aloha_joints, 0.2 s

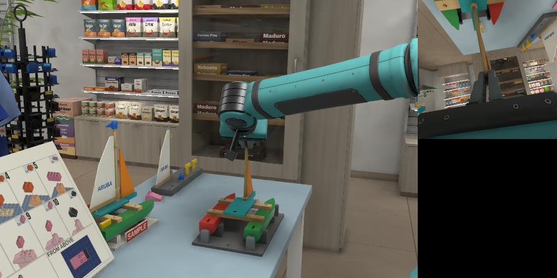R joints 29 -21 126 -58 58 86, 388 -367 988, 0 -82 -57, 100 0 0, 6. Base. Camera 264 816 1258, 18 -96 -21, -98 -19 1
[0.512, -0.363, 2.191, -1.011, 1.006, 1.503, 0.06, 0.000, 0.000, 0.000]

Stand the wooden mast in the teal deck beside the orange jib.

[0.511, -0.360, 2.199, -1.016, 1.001, 1.513, 0.00, 0.000, 0.000, 0.000]
